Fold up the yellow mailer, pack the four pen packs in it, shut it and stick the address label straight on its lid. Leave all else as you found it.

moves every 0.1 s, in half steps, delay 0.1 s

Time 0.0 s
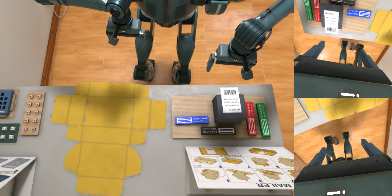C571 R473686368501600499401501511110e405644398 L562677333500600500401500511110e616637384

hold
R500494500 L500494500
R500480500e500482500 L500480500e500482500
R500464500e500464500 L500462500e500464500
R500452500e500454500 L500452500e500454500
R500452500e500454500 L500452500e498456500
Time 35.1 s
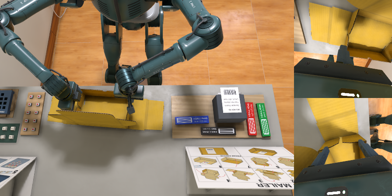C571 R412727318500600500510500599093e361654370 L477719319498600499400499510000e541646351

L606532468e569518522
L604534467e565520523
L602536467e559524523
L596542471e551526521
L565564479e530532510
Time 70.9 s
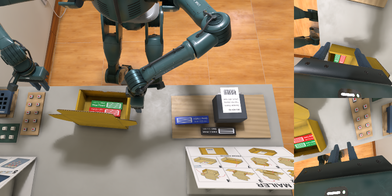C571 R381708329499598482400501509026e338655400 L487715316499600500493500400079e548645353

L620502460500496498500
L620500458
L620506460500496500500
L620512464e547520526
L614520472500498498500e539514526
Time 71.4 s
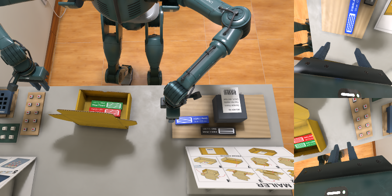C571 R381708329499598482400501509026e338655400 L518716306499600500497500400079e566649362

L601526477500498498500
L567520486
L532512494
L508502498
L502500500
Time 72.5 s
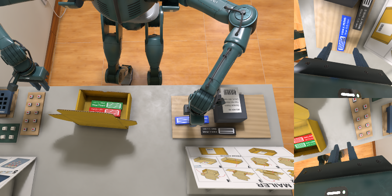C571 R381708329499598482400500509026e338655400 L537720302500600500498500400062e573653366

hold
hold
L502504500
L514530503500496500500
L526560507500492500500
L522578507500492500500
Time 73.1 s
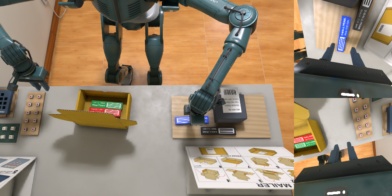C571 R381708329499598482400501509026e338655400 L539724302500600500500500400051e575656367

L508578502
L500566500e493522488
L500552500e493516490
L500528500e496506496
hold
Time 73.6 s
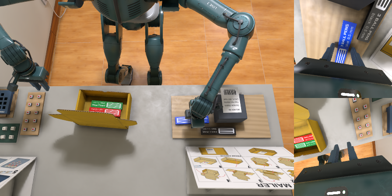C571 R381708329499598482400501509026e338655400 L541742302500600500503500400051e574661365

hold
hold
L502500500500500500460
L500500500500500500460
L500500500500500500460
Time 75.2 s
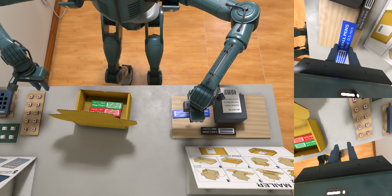C571 R381708329499598482400500509026e338655400 L534715305500600500502500400032e574650368

L376496536500508500500
L376498536500508500500e444482465
L376500536500506500500e436480465
L376500536500506502500e430484464
L376500534500506502500e422488464
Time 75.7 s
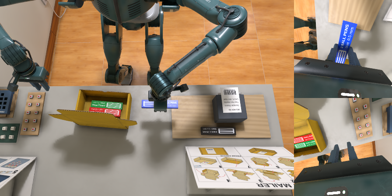C571 R381708329499598482400500509026e338655400 L498714315501600500496500400032e556645357

L375504521e408494463
L373504509500504502500e398500465
L374506499e390508468
L372504495500504500500e385512476
L374510495e381520484
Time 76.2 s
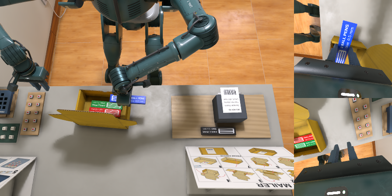C571 R381708329499598482400500509026e338655400 L464715319500600500492500400032e528645349

L384518494500502502500e388526492
L414544491
L448570491
L478586493
L494584496
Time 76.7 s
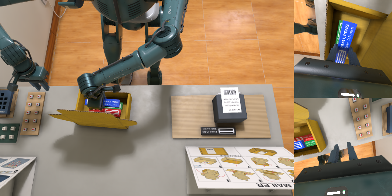C571 R381708329499598482400500509026e338655400 L442724318500600501491501400032e509653347

L500570498
L502554500e494524498
L502530500
L500510500
hold
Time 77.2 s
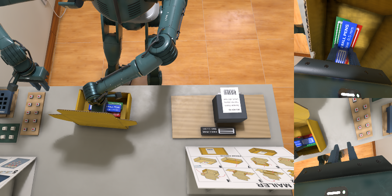C571 R381708329499598482400500509026e338655400 L441740317500600500491500400032e507662346

hold
L500502500500500500514
hold
hold
hold
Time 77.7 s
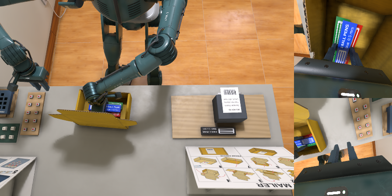C571 R381708329499598482400501509026e338655400 L441740317500600500491500400046e506662346

L500494500
L500464500
L500434500
L502418500
L506420502e514450509
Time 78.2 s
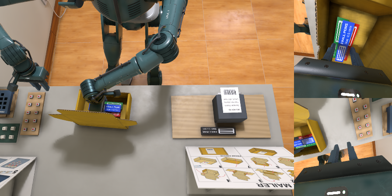C571 R381708329499598482400501509026e338655400 L441731318500600500491500400046e508658347

L521426511
L543440520
L581464516
L614484504500498500500
L628494497500496500500e617484514
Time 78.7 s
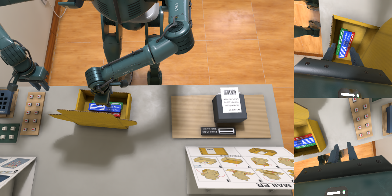C571 R381708329499598482400501509026e338655400 L454716321500600500491500400046e519647348

L630496495502496500500e613486522
L631498491502496498500
L629498481500496498500
L626500469500496498500
L622500458502496500500e572512532
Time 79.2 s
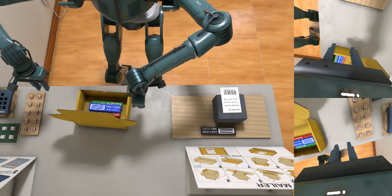C571 R381708329499598482400501509026e338655400 L488715317500600499495499400046e549645354

L621502452502496500500e562512531
L619500448500496498500e551514527
L619500450500496498500e545516524
L621502450500494498500e537516522
L621502450e529516518
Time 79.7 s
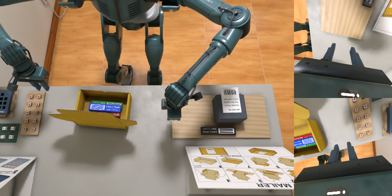C571 R381708329499598482400501509026e338655400 L520715304500600500498500400046e565649361

L619502450500496500500e521518511
L621508454500496500500e516520505
L620516462502496498500e508520500
L616520470504496498500
L603522475504496498500
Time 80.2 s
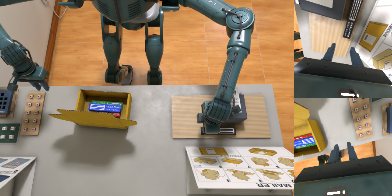C571 R381708329499598482400501509026e338655400 L551717293500600502502502400046e571654364

L569516484
L532508492
L508502496
L502500498500500500500
L500500500
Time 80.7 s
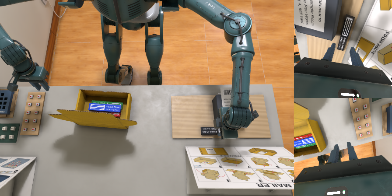C571 R381708329499598482400501509026e338655400 L564720290500600503503503400046e570658363

hold
L502506500
L516530497498504500500
L528560497498508500500
L524578499
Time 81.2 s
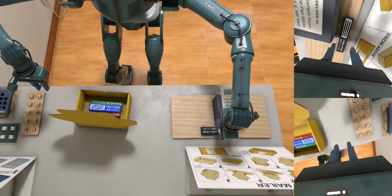C571 R381708329499598482400501509026e338655400 L566724289500600503501503400046e570659362

L512580501500504500500e494530492
L502566500
L500550500
L500530502
hold
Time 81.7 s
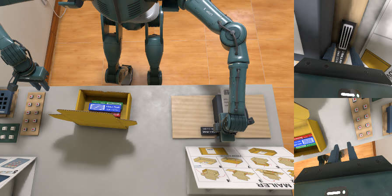C571 R381708329499598482400500509026e338655400 L569742289500600503499503400046e569668361

hold
L500498500498500500460
L500500500500500500460
L500500500500500500460
L500500500500500500466
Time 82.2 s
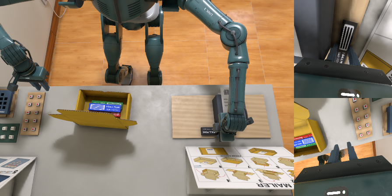C571 R381708329499598482400501509026e338655400 L569742290500600502499502400034e570668361

L500492500
L500448498
L498400496
L488378501
L469388512e507444516
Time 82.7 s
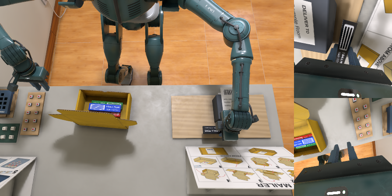C571 R381708329499598482400501509026e338655400 L568728289500600502499502400033e571663362

L436424529e513452523
L404462543500502500500e515464523
L387488546
L382498544500502500500
L378502540500504502500
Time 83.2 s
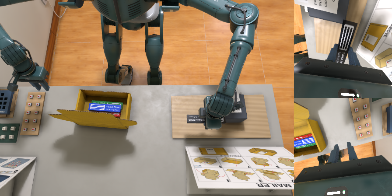C571 R381708329499598482400500509026e338655400 L547714298501600501498501400033e574652367

L376502540e477484485
L376500540500502502500e467480478
L378500540500502500500e461480476
L378500542500504500500e453482472
L378500542500504502500e448484469
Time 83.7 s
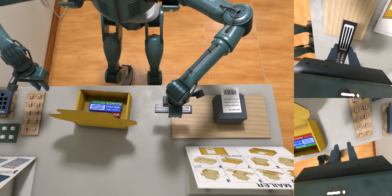C571 R381708329499598482400500509026e338655400 L515714309501600501495501400033e567648363

L380500540e440486467
L380500538500502502500e432488466
L378502530e418490466
L375502519500504500500e406494465
L374504505e396502466
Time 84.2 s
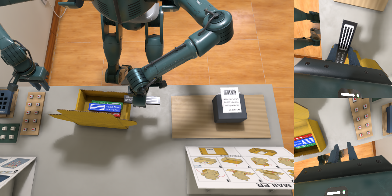C571 R381708329499598482400500509026e338655400 L482714319500600501493501400033e549644354

L374506497e389508472
L374506495498502502500e387514480
L376508493e384520488
L396528493e402528495
L422552492
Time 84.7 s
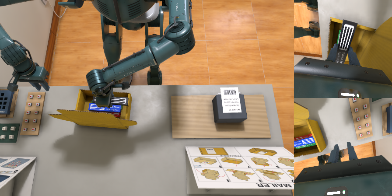C571 R381708329499598482400500509026e338655400 L449716318501600500491501400033e520647348

L458572494
L484582495
L498574496
L502556498
L500530500
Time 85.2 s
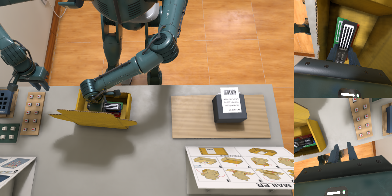C571 R381708329499598482400500509026e338655400 L441735317500600500491500400033e507658347

L500510500
hold
hold
R500500500502500500474 L500502498500500500513
hold
hold
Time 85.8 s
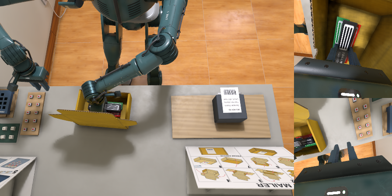C571 R381708329499598483400500509022e338655400 L441737317500600500491500400038e507661346

hold
hold
hold
L502476500500502500500
L502436500e510458507
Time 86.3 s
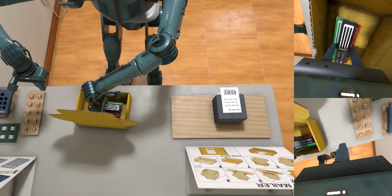C571 R381708329499599483400500509000e338655400 L441737317500600500491500400046e507661346

L514408505500510500500e522442507
L534408510500524500500e544444506
R512482495502500500500 L557422511498542498500
R533450486508500500500 L578438508496558498500
R547424476512500501500 L592454501492570496500
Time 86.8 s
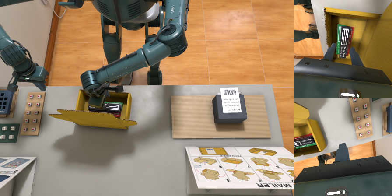C571 R382706329499599484400501509000e338655399 L448717319500600499473499404046e516648348

R554418473514500501500 L598466493486576493500e593474515
R553418475514500499500 L601472489482580491500e595476523
R553418475514502499500 L601472487482580491500
R558424471510500499500e565454451 L599474481480578491500
R566434467508500500500 L594474473476576491500
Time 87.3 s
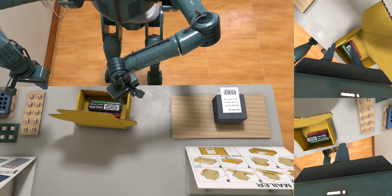C571 R395685323500600496400500510000e351643384 L473707317501599485418493444046e542642353

R574446464 L579476452470568490500
R580460458502500500500 L554480423462552494500
R583468452 L535484400456538500500e541514518
R581472448 L528488391454532502500e529518512
R573478442 L519488413462522502500e520516507
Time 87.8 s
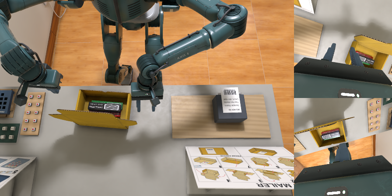C571 R415672312500600500400500510000e372635371 L491701301492590457401490497046e562645360

R558488429 L508494456480510501500
R538498432
R516502461
hold
R496500498
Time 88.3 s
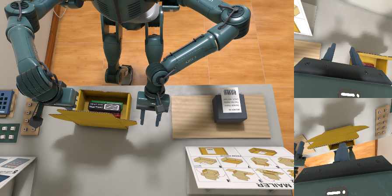C571 R429669297500600501400500509000e397636362 L494700290486581444401490510046e564647361

hold
hold
R500520496 L500500500500500500460
R498536494 L500500500500500500460
R499532518 L500500500500500500460
